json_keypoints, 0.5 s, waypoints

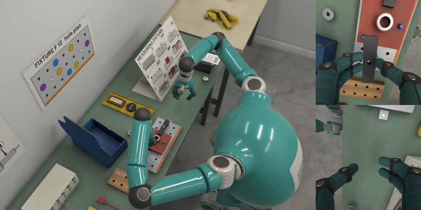R 396 -136 112, 0 0 -100, 98 19 0, 36, tips 0 -27 145, 12 26 146, -12 26 146. L 443 202 118, 3 -4 -100, -99 -13 -2, 19, tips 0 20 145, 12 -16 146, -12 -16 146. Base. Camera 81 766 1272, 28 -54 -79, -89 -45 -1
{"right": {"points": [396.8, -135.6, 232.2, 368.8, -141.5, 112.3, 423.9, -130.6, 112.1], "thumb": [0.0, -27.0, 145.2], "index": [11.5, 26.3, 146.1], "middle": [-11.5, 26.3, 146.3]}, "left": {"points": [439.4, 206.9, 237.7, 423.4, 199.0, 117.4, 462.4, 204.2, 118.3], "thumb": [0.0, 20.2, 145.3], "index": [11.5, -16.1, 146.5], "middle": [-11.5, -16.4, 146.1]}, "base": [0.0, 0.0, 0.000]}

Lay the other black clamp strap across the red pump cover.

{"right": {"points": [379.7, -255.4, 232.2, 352.7, -266.7, 112.5, 405.1, -247.1, 111.9], "thumb": [0.0, -27.0, 145.1], "index": [11.5, 26.4, 146.0], "middle": [-11.5, 26.4, 146.2]}, "left": {"points": [422.6, 204.7, 215.9, 410.9, 205.2, 95.8, 435.5, 205.0, 95.9], "thumb": [0.0, 9.2, 141.0], "index": [11.5, -7.5, 143.6], "middle": [-11.5, -9.5, 143.8]}, "base": [-0.1, 0.4, -0.001]}
